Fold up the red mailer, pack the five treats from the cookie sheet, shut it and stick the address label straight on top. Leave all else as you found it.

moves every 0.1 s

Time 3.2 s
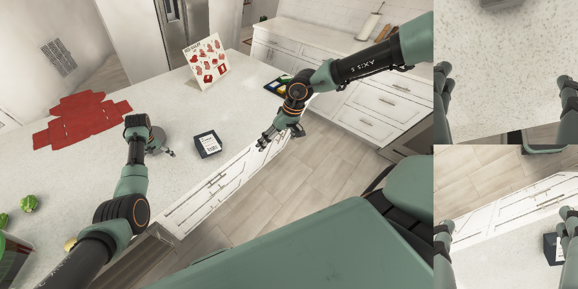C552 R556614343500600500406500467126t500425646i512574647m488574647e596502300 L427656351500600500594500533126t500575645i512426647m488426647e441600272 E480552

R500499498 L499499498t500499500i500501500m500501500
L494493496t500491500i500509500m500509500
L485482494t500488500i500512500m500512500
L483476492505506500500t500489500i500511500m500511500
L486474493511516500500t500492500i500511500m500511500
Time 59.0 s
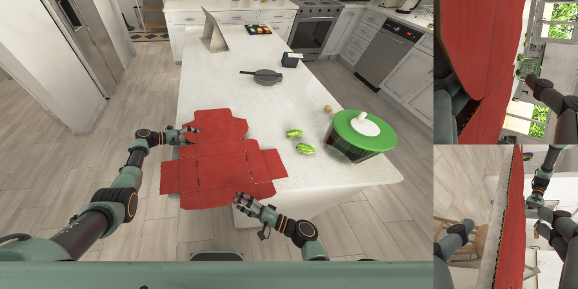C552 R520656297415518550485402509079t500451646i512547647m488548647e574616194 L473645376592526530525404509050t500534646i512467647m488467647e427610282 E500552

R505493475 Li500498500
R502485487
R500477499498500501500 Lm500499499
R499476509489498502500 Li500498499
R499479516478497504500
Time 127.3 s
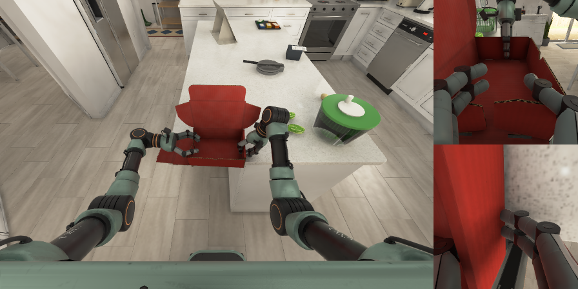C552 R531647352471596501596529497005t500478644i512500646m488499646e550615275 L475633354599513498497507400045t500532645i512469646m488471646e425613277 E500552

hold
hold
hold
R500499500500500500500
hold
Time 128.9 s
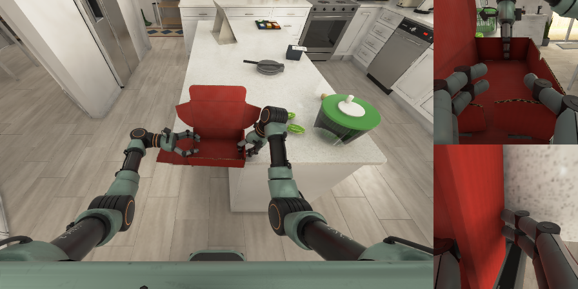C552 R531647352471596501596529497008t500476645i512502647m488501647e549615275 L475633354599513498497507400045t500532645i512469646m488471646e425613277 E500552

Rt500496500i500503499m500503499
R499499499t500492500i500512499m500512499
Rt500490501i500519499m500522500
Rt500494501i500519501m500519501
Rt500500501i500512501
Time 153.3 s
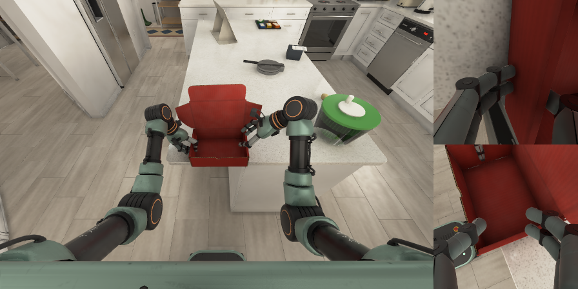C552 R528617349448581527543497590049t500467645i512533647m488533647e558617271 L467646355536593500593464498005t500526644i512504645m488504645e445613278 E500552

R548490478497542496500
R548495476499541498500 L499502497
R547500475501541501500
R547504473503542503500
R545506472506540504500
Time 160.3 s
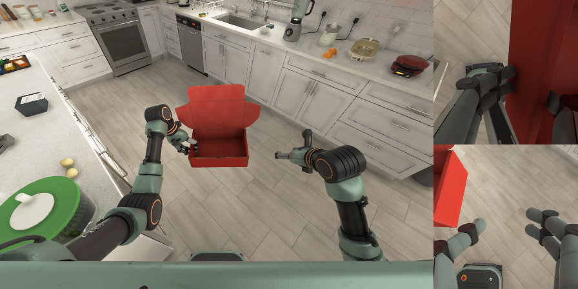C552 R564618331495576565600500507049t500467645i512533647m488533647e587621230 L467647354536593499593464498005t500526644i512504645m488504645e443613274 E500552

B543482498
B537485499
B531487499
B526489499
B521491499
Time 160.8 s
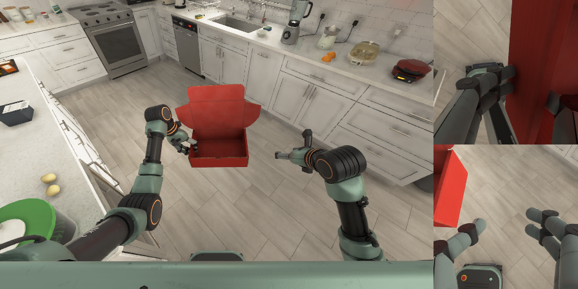C552 R564618331495576565600500507049t500467645i512533647m488533647e589621233 L467647354536593499593464498005t500526644i512504645m488504645e444613277 E500552

B515494499
B508497500
B504499501
B506499506
B514498515
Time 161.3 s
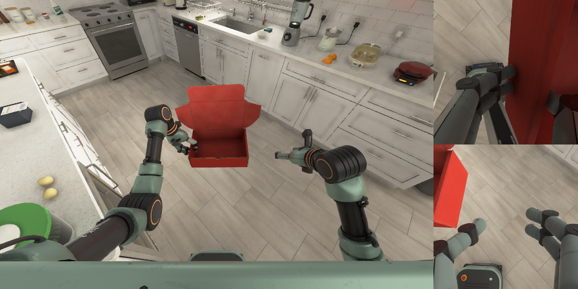C552 R564618331495576565600500507049t500467645i512533647m488533647e589621233 L467647355536593500593464498005t500526644i512504645m488504645e445613279 E500552

B523496526
B532495535
B541494543
B549493550
B553492556
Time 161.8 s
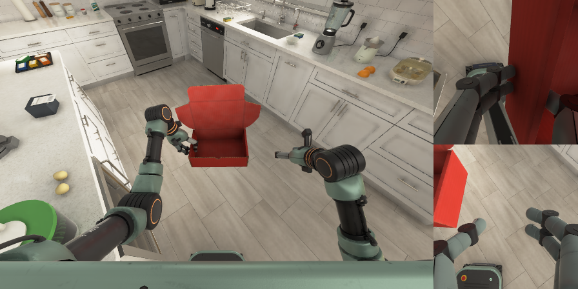C552 R564618332495576565600500507049t500467645i512533647m488533647e588621229 L467647355536593499593464498005t500526644i512504645m488504645e444613277 E500552

B557493562
B560493565
B564492568
B565492570
B563493568
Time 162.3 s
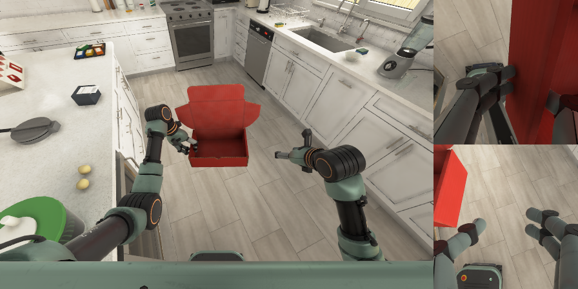C552 R564618331495576565600500507049t500467645i512533647m488533647e588621227 L466647355536593499593464498005t500526644i512504645m488504645e445613276 E500552

B563493568
B560492564
B556493560
B550493554
B542494546
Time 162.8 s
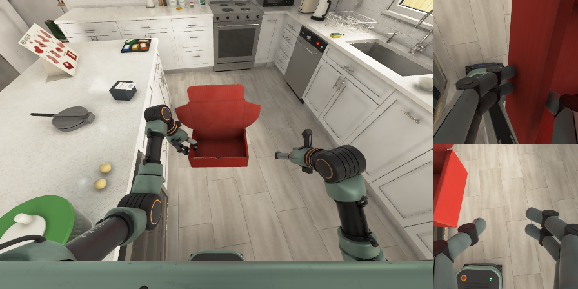C552 R564618331495576565600500507049t500467645i512533647m488533647e588621228 L467647354536593499593464498005t500526644i512504645m488504645e444613275 E500552

B536495539
B527496529
B518497519
B509498510
Lm500514492
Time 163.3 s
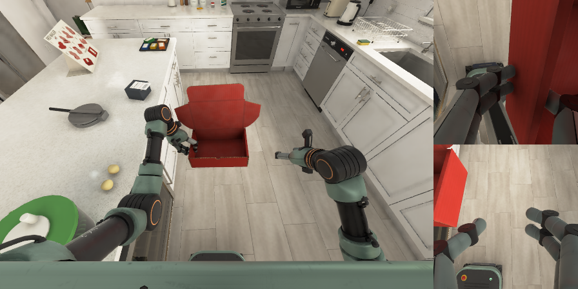C552 R564618330496576565600500507049t500467645i512533647m488533647e589621232 L467647354536593499593464498005t500526644i512504645m488504645e444613276 E500552

hold
hold
hold
hold
hold
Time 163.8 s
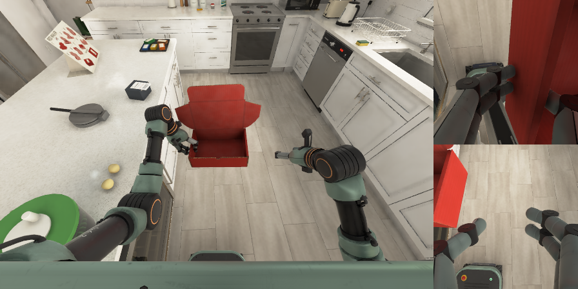C552 R564618331496576565600500507049t500467645i512533647m488533647e589621233 L467647355536593499593464498005t500526644i512504645m488504645e444613278 E500552

hold
hold
hold
hold
B501499500
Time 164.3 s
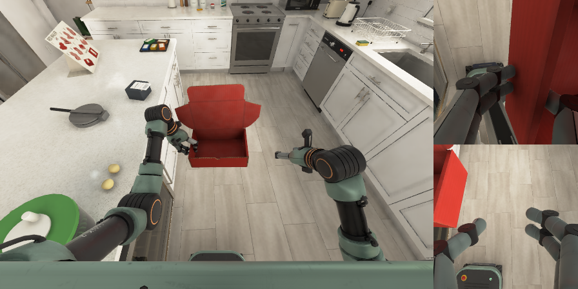C552 R564618331496576565600500507049t500467645i512533647m488533647e589621234 L467647355536593499593464498005t500526644i512504645m488504645e444613278 E500552

B504498502
B509496504
B514494505
B518492506
B522491508
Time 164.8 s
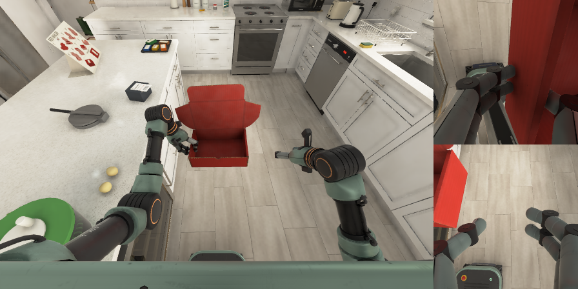C552 R564618332496576565600500507049t500467645i512533647m488533647e588621233 L467647355536593499593464498005t500526644i512504645m488504645e444613278 E500552

B526489510
B530487512
B535485514
B539484515
B541483516
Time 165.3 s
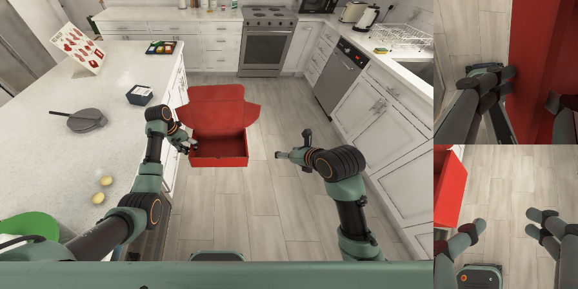C552 R564618332496576565600500507049t500467645i512533647m488533647e588621231 L467647355536593499593464498005t500526644i512504645m488504645e443613277 E500552

B546481517
B548480518
B552478520
B555477521
B558476522
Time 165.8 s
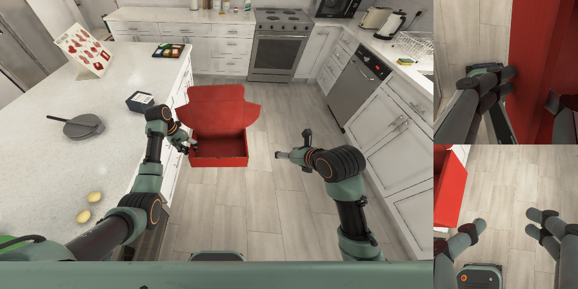C552 R564618332496576565600500507049t500467645i512533647m488533647e587621230 L467647355536593499593464498005t500526644i512504645m488504645e443613276 E500552

B560475523
B563474524
Li500515491 B564474525
B566473526
B568472526
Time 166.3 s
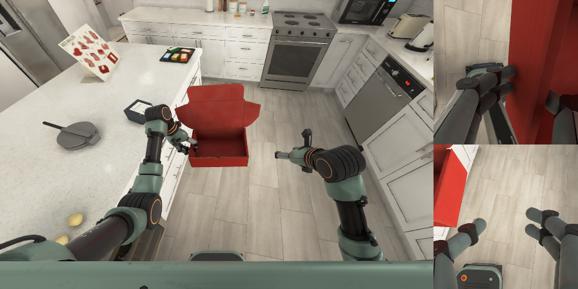C552 R564618331495576565600500507049t500467645i512533647m488533647e587621229 L467647355536593499593464498005t500526644i512504645m488504645e443613275 E500552

B569471526
B569471526
B568472526
B570472527
B569472527
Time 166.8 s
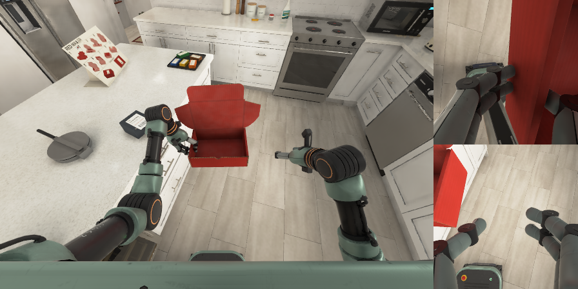C552 R564618331495576565600500507049t500467645i512533647m488533647e588621234 L467647355536593499593464498005t500526644i512504645m488504645e444613278 E500552

B569472527
B567472526
B569472526
B567472525
B563474524
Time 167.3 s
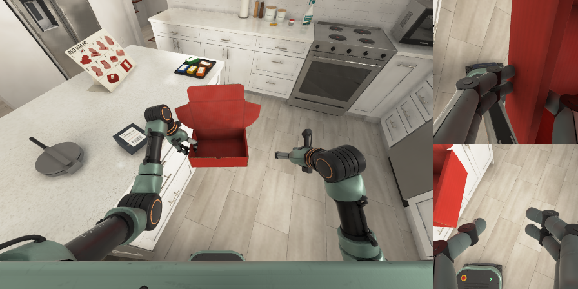C552 R564618331495576565600500507049t500467645i512533647m488533647e588621233 L467647354536593499593464498005t500526644i512504645m488504645e444613277 E500552

B564473524
B562474524
B557476522
B556477521
B554478521
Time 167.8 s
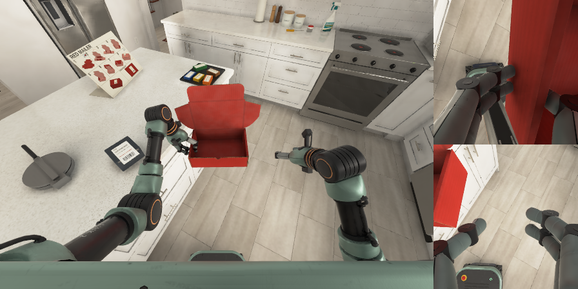C552 R564618331495576565600500507049t500467645i512533647m488533647e587621230 L467647355536593499593464498005t500526644i512504645m488504645e443613275 E500552

B549480519
B547480518
B543481517
B540483515
B535486513
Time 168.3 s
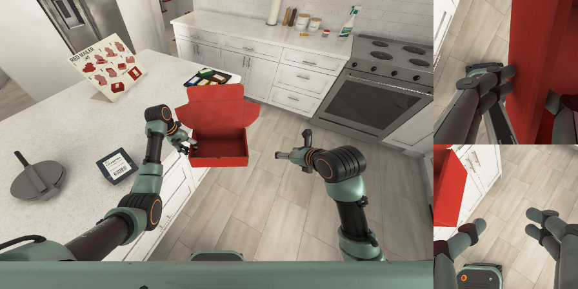C552 R563618331495576565600500507049t500467645i512533647m488533647e587621230 L467647354536593499593464498005t500526644i512504645m488504645e443613275 E500552

B533487513
B528488511
B524489509
B519491507
B515493506
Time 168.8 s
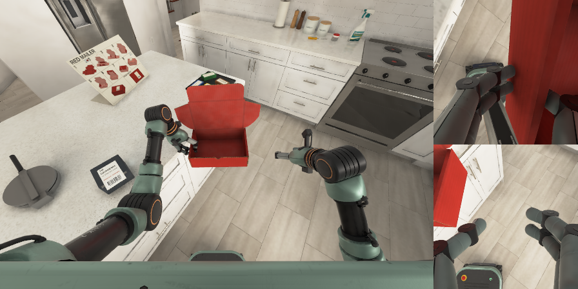C552 R564618331495576565600500507049t500467645i512533647m488533647e588621232 L467647354536593499593464498005t500526644i512504645m488504645e444613276 E500552

B511496504
B506498503
B502498502
B501496503
B503492508
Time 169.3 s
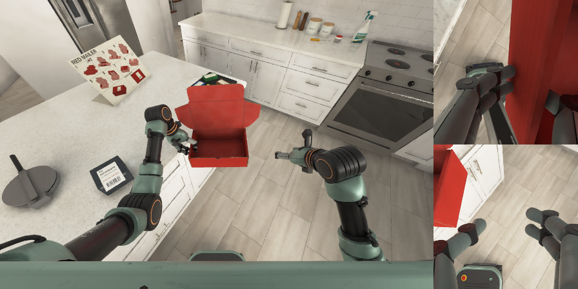C552 R564618331496576565600500507049t500467645i512533647m488533647e589621233 L467647355536593499593464498005t500526644i512504645m488504645e445613278 E500552

B506486514
B508480519
B510474524
B513469530
B515465534
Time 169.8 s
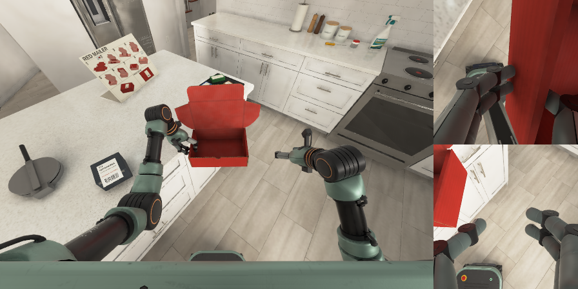C552 R564618332496576565600500507049t500467645i512533647m488533647e587621232 L467647355536593499593464498005t500526644i512504645m488504645e443613278 E500552

B516461538
B518457543
B521452547
B522449550
B524445554
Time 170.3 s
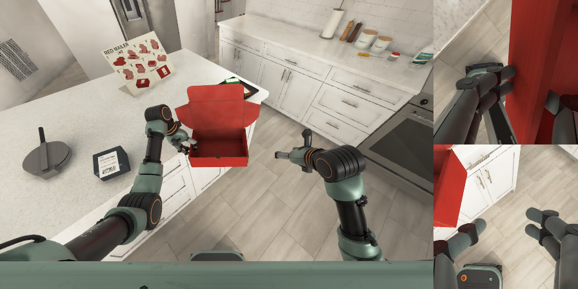C552 R564618332496576565600500507049t500467645i512533647m488533647e586621231 L467647355536593499593464498005t500526644i512504645m488504645e443613279 E500552

B526442557
B527439560
B527438562
B528437563
B530435565
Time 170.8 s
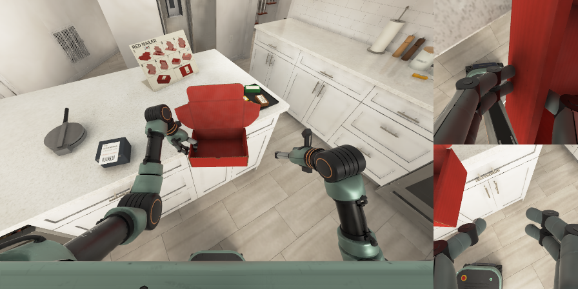C552 R564618332496576565600500507049t500467645i512533647m488533647e585621231 L467647355536593499593464498005t500526644i512504645m488504645e442613279 E500552

B530434566
B530433566
B530433567
B530434565
B530434566
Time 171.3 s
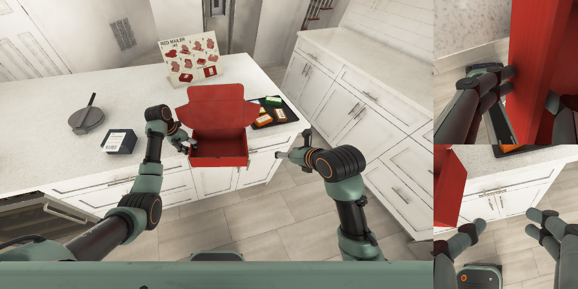C552 R564618332495576565600500507049t500467645i512533647m488533647e585621231 L467647355536593499593464498005t500526644i512504645m488504645e442613278 E500552

B530434565
B528436563
B528438562
B526441559
B525444555
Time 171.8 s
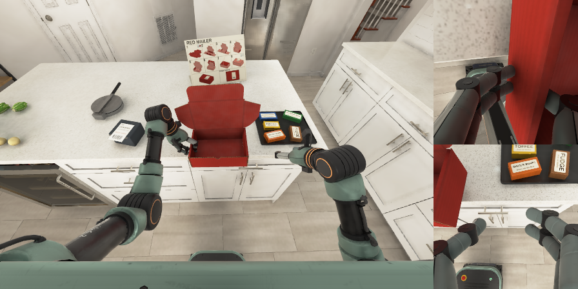C552 R563618331495576565600500507049t500467645i512533647m488533647e585621231 L466647355536593499593464498005t500526644i512504645m488504645e442613278 E500552

B523448551
B521451549
B519455545
B517459541
B515464535
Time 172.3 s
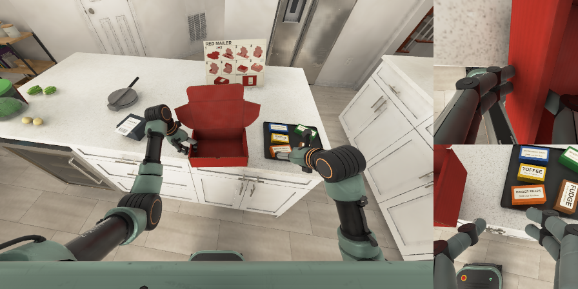C552 R563618331495576565600500507049t500467645i512533647m488533647e586621231 L466647355536593499593464498005t500526644i512504645m488504645e442613278 E500552

B513468531
B511472527
B509478522
B507483516
B504489511
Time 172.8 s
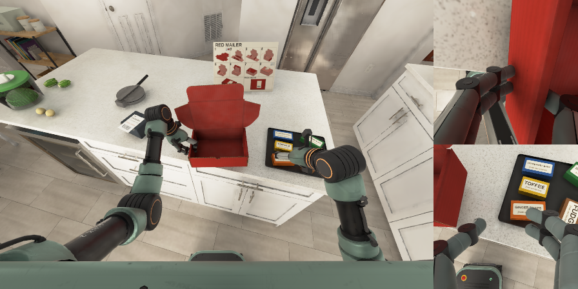C552 R563618331495576565600500507049t500467645i512533647m488533647e587621233 L466647354536593499593464498005t500526644i512504645m488504645e443613278 E500552

B502495506
hold
hold
hold
hold
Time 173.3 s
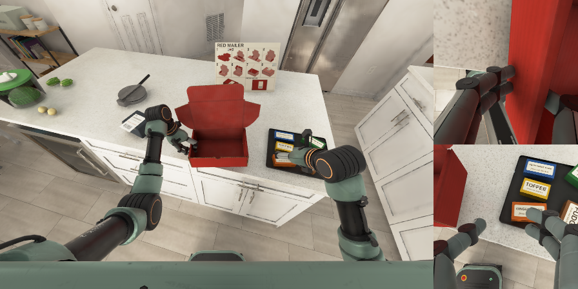C552 R564618331496576565600500507049t500467645i512533647m488533647e589621234 L467647355536593499593464498005t500526644i512504645m488504645e444613278 E500552

hold
hold
hold
hold
L512500511500500500500
L526502523500501501500
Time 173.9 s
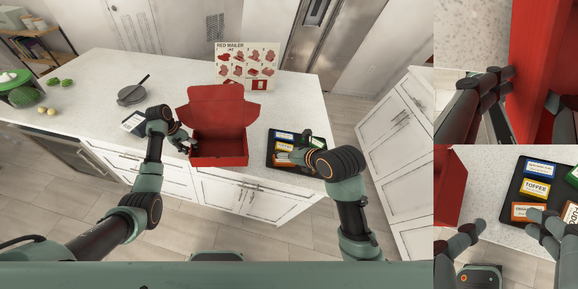C552 R564618331496576565600500507049t500467645i512533647m488533647e589621234 L469648357536593499593464498005t500526644i512504645m488504645e446612280 E500552

L532504529501501502500
L531506529501501502500
L528511526501501501500
L523516521501501501500
L513515512
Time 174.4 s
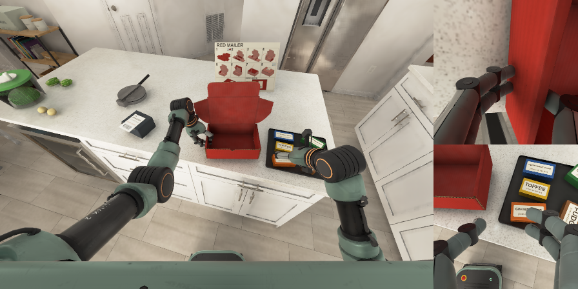C552 R564618331495576565600500507049t500467645i512533647m488533647e588621233 L484653371532595498595468496005t500526644i512504645m488504645e454597293 E500552

L503510503
L499505499
hold
hold
hold
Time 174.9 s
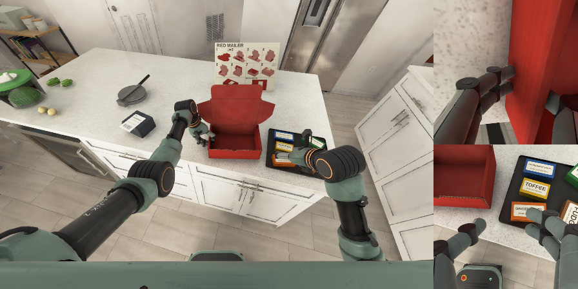C552 R564618331495576565600500507049t500467645i512533647m488533647e589621234 L486656373532595499595468495005t500526644i512504645m488504645e454595295 E500552

R506517512497503501500t500495500i500504500m500504500 L498502498500500500500t500483494i500512493m500510494
R513534525494507501500t500487500i500512500m500513500 L498501498t500494498i500504498m500504498
R518534535491510501500t500479500i500520500m500521500 L499500498t500501500i500499500m500499500
R521524541490513501500t500479500i500521500m500521500 L498499498t500502500i500498500m500498500
R523518545490514501500t500486500 L498498498t500502500i500496500m500496500
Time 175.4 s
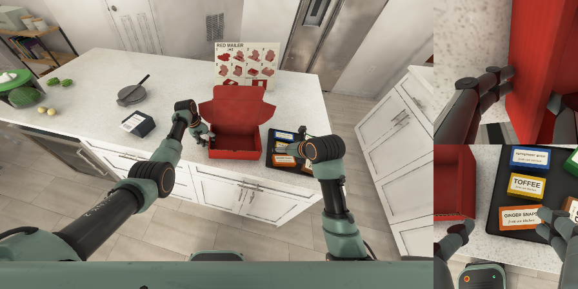C552 R572632346502583555600502492085t500448645i512550647m488550647e581623245 L486656372532595499595468495009t500529644i512503645m488503645e454596294 E500552

R523516545490514501500 L499495499t500503500i500495500m500495500
R524516545490515500500 L499483498t500512501i500479501m500479501
R522516541491514500500 L499470498i500475502m500475502
R513510524495509500500 L499465498t500506500i500478501m500478501
L499464498501502499500t500499501i500487501
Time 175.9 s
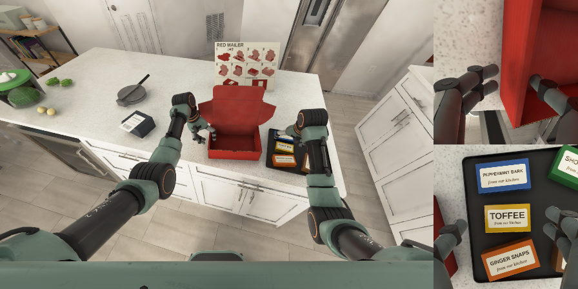C552 R583641366512592538595501469098t500442645i512557647m488557647e575616269 L485646372532595499595468496042t500540645i512480647m488480647e455596293 E500552

L493463497505513496500t500495500i500494500m500494500
L485464496510525492500t500494500
L476468496513530490500t500493500
L471473497514530490500t500493500i500499500
L468476497515528490500t500494500
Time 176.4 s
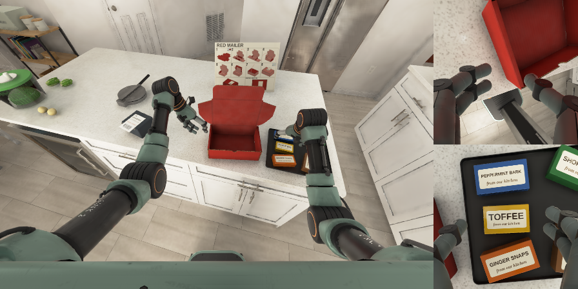C552 R583641367512591539595500469098t500442645i512557647m488557647e575616269 L477628371544590501579461452040t500531645i512474647m488474646e447597294 E500552

L466476495517529490500
L465478494518529490500
L465480494519527490500
L463481495520527490500
L463482495521526491500
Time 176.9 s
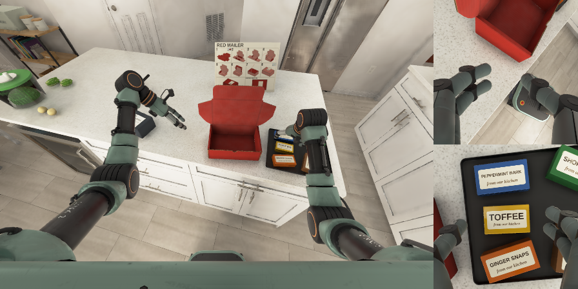C552 R583641367512591539595500469098t500442645i512557647m488557647e575616269 L458616369561579503535476409037t500528645i512474647m488474646e427598293 E500552

L464483495522524491500
L466485495521522492500
L479490496513514495500
L494495498505505498500
L501499499
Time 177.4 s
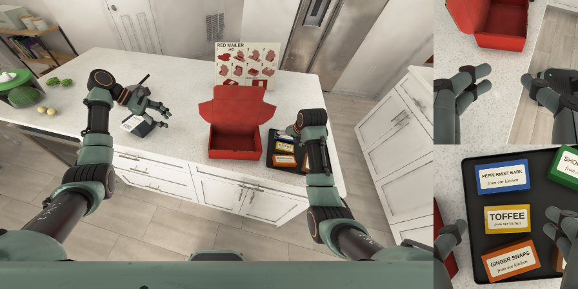C552 R584641367513591539595500469098t500442645i512557647m488557647e576616269 L445610368571571504503502400037t500528645i512474647m488474646e415596291 E500552

L502500499500500500500
hold
hold
hold
L499499498
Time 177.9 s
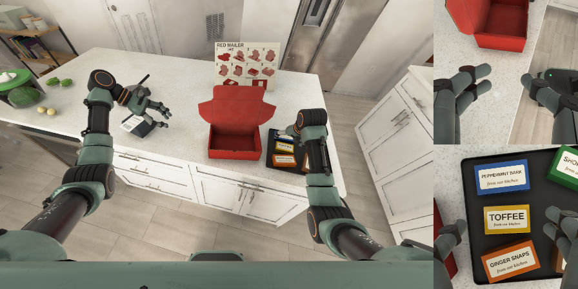C552 R584641367513591539595500469098t500442645i512557647m488557647e575616269 L445610368571571504503502400037t500528645i512474647m488474646e414596291 E500552

R500498498 L499499497
hold
hold
hold
R501509498t500499500i500501500m500501500
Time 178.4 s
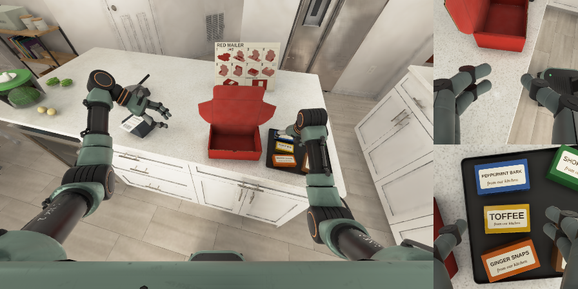C552 R583641366513591539595500469098t500442645i512557647m488557647e575616269 L445610367571571504503502400037t500528645i512474647m488474646e414596291 E500552

R501518498
R501522498
R501521499
R501522498
R500520498 L500499498
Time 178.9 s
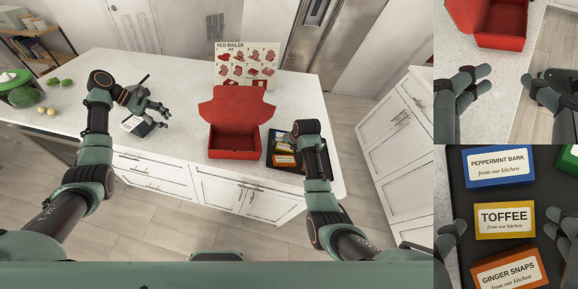C552 R584653366513591539595500469100t500441645i512558647m488558647e575618266 L445610367571571504503502400037t500528645i512474647m488474646e414596291 E500552

R500512499
R500503499
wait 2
R500501499t500506500i500496500m500496500
R500503499
R500504499i500496500m500496500
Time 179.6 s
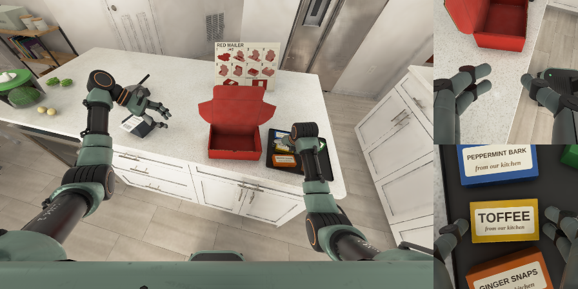C552 R584656366513591539595500469093t500445645i512555647m488555647e574618265 L445610367571571504503502400037t500528645i512474647m488474646e414596291 E500552

R500504499i500496500m500496500
Rt500501500i500496500m500496500
R500501498499500500500t500501500i500496500m500495500
Rt500503500i500496500m500495500
Rt500503500i500495500m500495500
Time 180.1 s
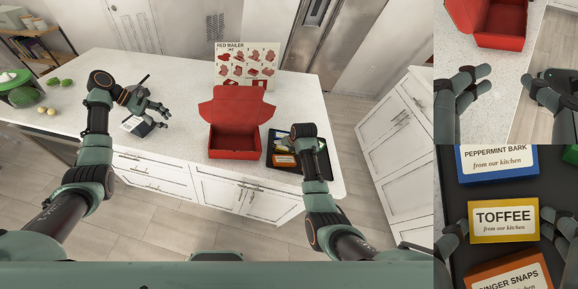C552 R584657366513592538595499469086t500448645i512550647m488552646e574618265 L445610367571571504503502400037t500528645i512474647m488474646e414596291 E500552

Rt500499500i500495500m500494500
Ri500495500
Ri500501500m500494501
Rm500494501
Ri500502500
R499499499
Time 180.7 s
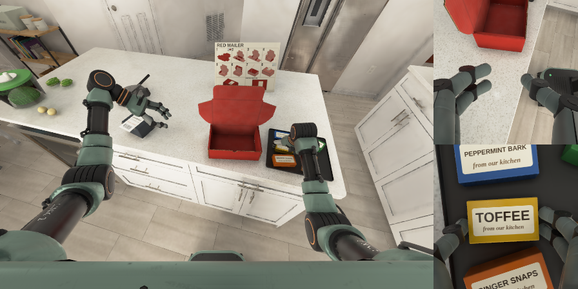C552 R584657366513592538595499469086t500446645i512549647m488548647e574618266 L445610367571571504503502400037t500528645i512474647m488474646e414596291 E500552

R499495499m500495500
R500487500m500495500
R501476500501500500500t500506500i500498500m500499500
R497467499500497500500t500513500i500493500m500495500
R481463501495481499500t500518499i500488499m500490499
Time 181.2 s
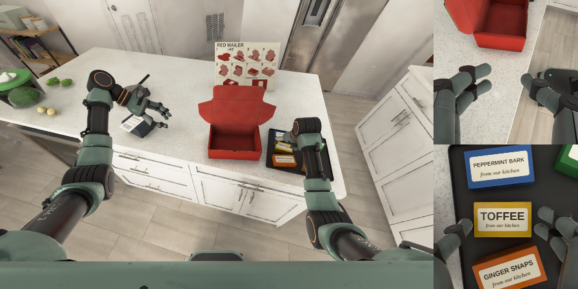C552 R583648366512592538596499470078t500451645i512547647m488544647e575617267 L445610367571571504503502400037t500528645i512474647m488474646e414596291 E500552

R462463503491465498500t500517499i500487499m500488499
R449472505490457499500t500499500i500496500m500495500
R441480506491455500500t500503501i500495501m500495501
R439487505494454501500t500504501i500495501m500496501
R439491505496454503500t500505500i500495500m500495500
